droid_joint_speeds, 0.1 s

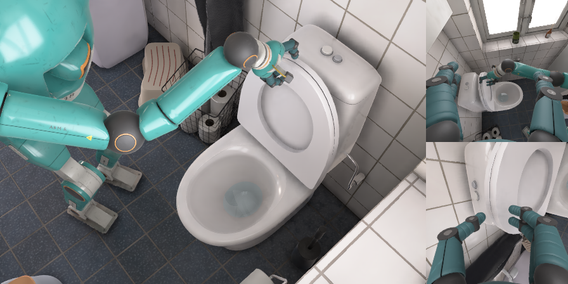R joints 94 -4 -25 64 -144 73 -11, 593 268 849, 31 63 -71, -27 -66 -70, 40, tips 0 -29 145, 12 28 146, -12 28 146. L joints 65 103 34 126 -71 83 -62, 395 237 1210, 77 -40 -50, -53 -84 -15, 126, tips 0 75 145, 12 -74 147, -12 -74 147. Torso joints 345. Camera 724 -440 1652, -22 46 -86, 90 43 0

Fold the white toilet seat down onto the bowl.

[-0.03, 0.01, -0.02, -0.15, 0.03, -0.15, -0.10, 0.68, 0.000, 0.000, 0.000, 0.000, 0.000, 0.000, 0.000, 0.000, 0.000, 0.00, 0.00, 0.00, 0.00, 0.00, 0.00, 0.00, 0.00, 0.000, 0.000, 0.000, 0.000, 0.000, 0.000, 0.000, 0.000, 0.000, 0.000]
